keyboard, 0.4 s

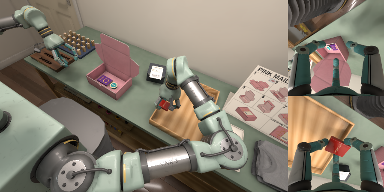R 144 547 357, 1 100 0, -83 1 56, 47, tips 0 -30 146, 28 16 146, -28 16 146. L -391 519 605, 43 87 -25, -75 50 44, 62, tips 0 39 146, 34 -19 146, -34 -19 146. Base. Camera 680, 6 80 60, 100 -7 0

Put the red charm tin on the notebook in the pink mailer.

R> a109 r2 w68 x15 index -1 0 0 middle 1 0 0 L> a1
